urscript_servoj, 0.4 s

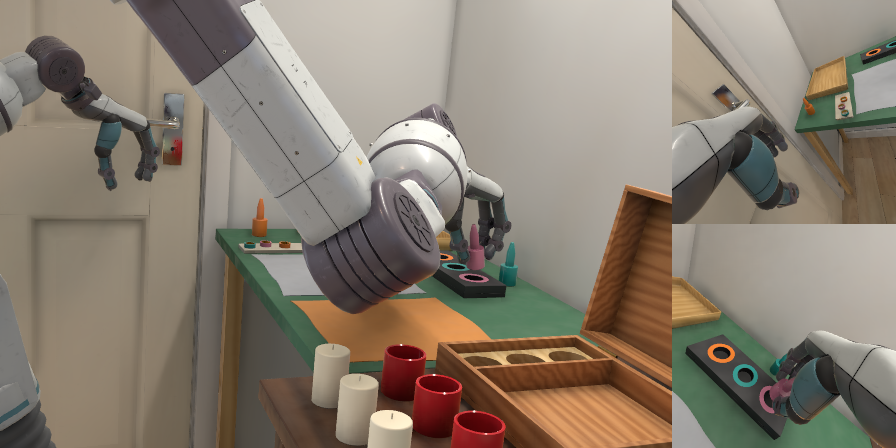R joints 33 31 -30 100 4 -72 50, 742 -256 875, 16 -5 -99, 94 -28 17, 25, tips 22 35 153, 34 80 154, 9 80 155. L joints -13 25 10 141 16 -74 18, 428 327 929, 14 2 -99, -99 -8 -14, 58, tips 22 -19 153, 30 -97 155, 6 -97 155. Torso joints 557. Base. Camera -432 -942 1198, 74 64 -22, 66 -74 8
servoj([0.5778, 0.5411, -0.5290, 1.7411, 0.0626, -1.2633, 0.8689]) # right
rq_move(202) # right
set_thumb([0.022, 0.035, 0.153]) # right
set_index([0.034, 0.080, 0.154]) # right
set_middle([0.009, 0.080, 0.155]) # right
servoj([-0.2229, 0.4426, 0.1808, 2.4593, 0.2858, -1.2969, 0.3169]) # left
rq_move(131) # left
set_thumb([0.022, -0.019, 0.153]) # left
set_index([0.030, -0.097, 0.155]) # left
set_middle([0.006, -0.097, 0.155]) # left
set_torso([0.557])
set_base([0.000, 0.000, 0.0000])

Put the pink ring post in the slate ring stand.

servoj([0.5656, 0.5321, -0.5324, 1.7105, 0.0459, -1.2261, 0.8757]) # right
rq_move(237) # right
set_thumb([0.023, 0.051, 0.149]) # right
set_index([0.033, 0.073, 0.152]) # right
set_middle([0.009, 0.073, 0.151]) # right
set_index([0.030, -0.097, 0.154]) # left
set_middle([0.006, -0.097, 0.154]) # left
set_base([0.000, 0.000, -0.0001])
